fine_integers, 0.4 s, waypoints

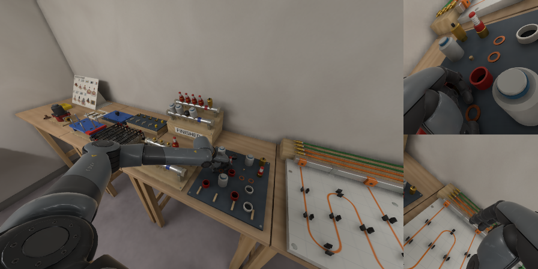R 401 -365 403, -1 0 -100, 100 0 -1, 96, tips 17 -13 122, 29 106 123, 6 107 125, -18 107 121. L 612 116 -1, -1 0 -100, -71 70 0, 15, tips 17 -24 107, 26 -68 108, 6 -44 75, -13 -40 67. Base. Head 22 36. Camera 131 33 578, 75 30 -58, 37 -93 0
40088,-36486,40333,-22199,-22185,87,9600,1686,-1271,12193,2906,10598,12349,560,10701,12461,-1797,10680,12108,61207,11600,-142,12142,-28892,-13,1480,1730,-2442,10743,2585,-6750,10842,560,-4394,7530,-1309,-4015,6689,0,0,0,3840,6210

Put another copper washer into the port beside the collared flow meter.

40105,-36478,40335,-22226,-22196,-5,9600,1682,-1266,12195,2905,10593,12351,560,10697,12462,-1797,10676,12109,61175,11619,-267,12271,-28842,-9,896,1737,-2800,10736,2565,-6131,10836,560,-4411,7478,-1311,-4016,6727,9,0,-7,3781,6296
